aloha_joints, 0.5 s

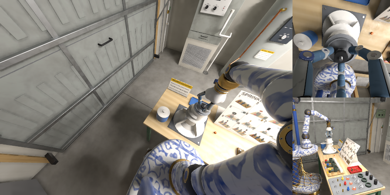R joints -7 5 2 113 0 62 119, 423 59 989, 0 0 -100, -34 -94 0, 41, tips 0 -28 146, 24 13 146, -25 14 147. Torso joints 470. Base. Camera 0 190 1483, 48 31 -82, 54 -84 0
[-0.123, 0.086, 0.039, 1.980, -0.003, 1.075, 2.079, 0.29, 0.000, -0.028, 0.146, 0.024, 0.013, 0.146, -0.025, 0.014, 0.147, 0.470, 0.000, 0.000, 0.000]

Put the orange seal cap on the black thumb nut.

[-0.111, 0.058, 0.028, 1.921, -0.001, 1.163, 2.064, 0.26, 0.000, -0.026, 0.146, 0.021, 0.012, 0.146, -0.022, 0.013, 0.147, 0.470, 0.000, 0.000, 0.000]
